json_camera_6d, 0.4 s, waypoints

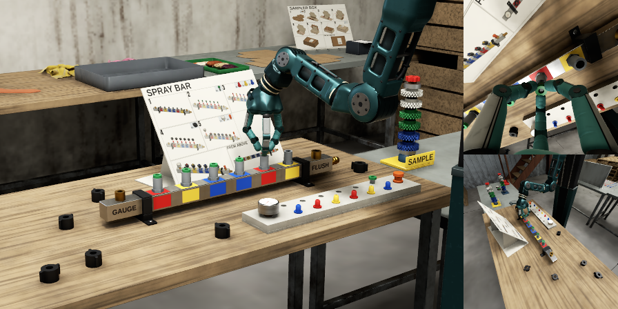R 85 -20 1931, 0 96 28, 90 13 -43, 15, tips 0 -15 152, 14 8 152, -14 8 152. Base. Camera 647, 0 -96 -28
{"arm": {"position": [0.085, -0.020, 1.931], "rotation": [0.444, -0.254, 0.860, 0.896, 0.125, -0.426], "gripper": 0.015, "thumb": [0.000, -0.015, 0.152], "index": [0.014, 0.008, 0.152], "middle": [-0.014, 0.008, 0.152]}, "base": [0.000, 0.000, 0.000]}

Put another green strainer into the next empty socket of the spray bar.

{"arm": {"position": [0.085, -0.005, 1.936], "rotation": [0.450, -0.256, 0.855, 0.893, 0.126, -0.432], "gripper": 0.018, "thumb": [0.000, -0.017, 0.152], "index": [0.015, 0.008, 0.152], "middle": [-0.015, 0.009, 0.152]}, "base": [0.000, 0.000, 0.000]}
